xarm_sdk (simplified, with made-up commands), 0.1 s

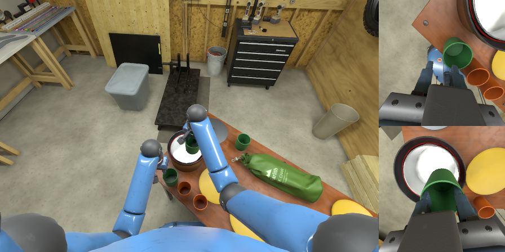R 514 -19 238, 7 3 -100, -49 -87 -6, 48. L 392 143 162, 0 0 -100, -9 -100 0, 35. Base. Head 0 54. Camera 105 0 927, 59 0 -81, 0 -100 0
right.set_servo_cartesian([513.8, -19.1, 238.1, -176.4, -2.5, -29.8])
right.set_gripper_position(434)
left.set_servo_cartesian([392.4, 142.9, 162.3, -179.9, -0.1, -5.3])
left.set_gripper_position(316)
base.move(0.0, 0.0, 0.0)
head.move(0.0, 54.0)

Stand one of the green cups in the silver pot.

right.set_servo_cartesian([512.7, -19.3, 238.9, -176.4, -2.6, -29.8])
right.set_gripper_position(461)
left.set_servo_cartesian([391.4, 142.7, 162.9, -179.9, -0.2, -5.3])
